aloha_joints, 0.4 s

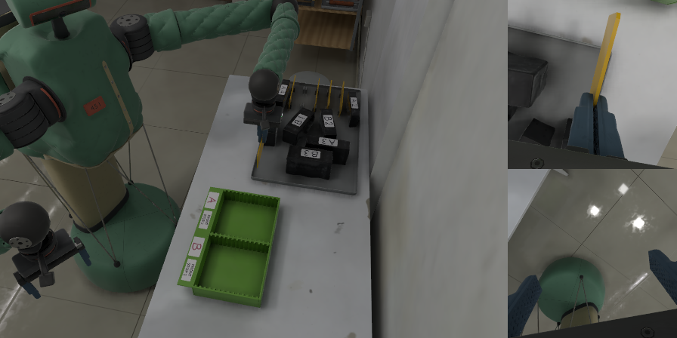R joints 107 92 -90 131 101 -103 59, 485 -499 234, 0 0 -100, -32 -95 0, 110. L joints 93 51 -86 123 95 -94 2, 629 171 176, 0 0 -100, -94 -33 0, 2. Torso joints 525. Camera 1077 -668 1104, -33 58 -75, 86 50 1
[1.629, 0.886, -1.504, 2.154, 1.660, -1.641, 0.035, 0.02, 1.859, 1.611, -1.568, 2.295, 1.758, -1.791, 1.033, 1.00, 0.525]

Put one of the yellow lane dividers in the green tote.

[1.629, 0.685, -1.506, 2.081, 1.654, -1.631, 0.163, 0.00, 1.861, 1.610, -1.567, 2.296, 1.760, -1.793, 1.035, 1.00, 0.524]
